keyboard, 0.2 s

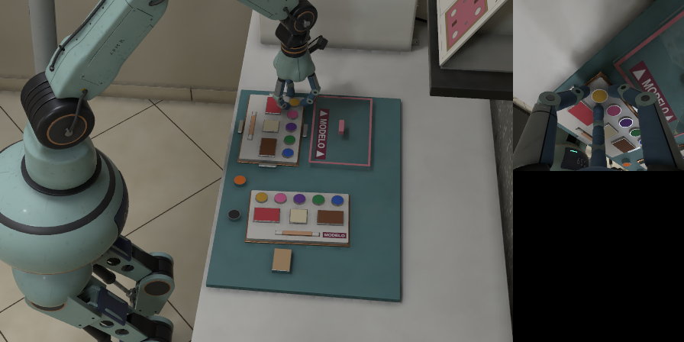R 48 1370 1427, 0 100 0, 23 0 -97, 31, tips 0 -23 147, 21 12 147, -20 12 147. Base. Camera 1408, -2 75 66, 100 3 0

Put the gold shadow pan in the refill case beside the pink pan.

> index -1 0 -1
